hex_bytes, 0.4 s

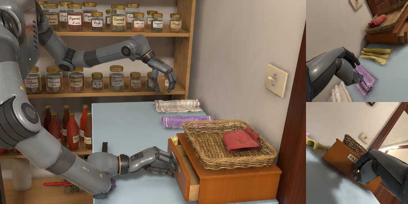R 67 585 913, 76 63 15, 62 -78 13, 9, tips 18 39 121, 25 63 124, 6 66 124, -14 59 121. L 64 448 1323, 13 99 -5, -95 14 29, 32, tips 17 -22 123, 26 -71 125, 6 -71 124, -15 -71 121. Base. Camera 630, 1 36 93, 100 -4 0

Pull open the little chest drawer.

7FD7D47CC800800800FFF800800800800800800800800800800800800800800800800800800ABD800800800800800800800800800800800800800800800
